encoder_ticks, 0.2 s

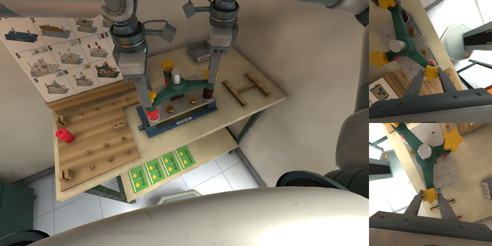R joints 102 43 -90 118 102 -93 3, 517 -191 188, 0 0 -100, 95 -30 0, 47. L joints 105 22 -91 120 104 -87 1, 459 34 188, 0 0 -100, -99 11 0, 47. Torso joints 688. Base. Camera 123 -15 548, 52 -10 -85, -20 -98 0
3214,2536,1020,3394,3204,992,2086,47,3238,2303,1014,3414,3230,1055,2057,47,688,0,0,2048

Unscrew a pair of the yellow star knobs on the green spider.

3188,2530,1053,3391,3196,971,1672,37,3270,2303,977,3416,3244,1091,2470,37,688,0,0,2048
